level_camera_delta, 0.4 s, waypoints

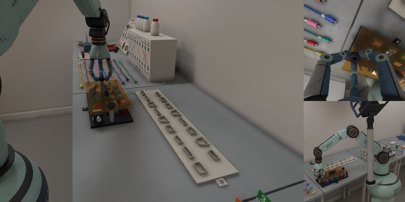R -221 310 879, 0 100 0, 26 0 -97, 28, tips 0 -21 146, 19 11 146, -21 11 146. Base. Camera 393, 1 43 90, 100 -3 0

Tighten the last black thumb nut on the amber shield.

R499501500500394500505t500496500i502501500m499501500
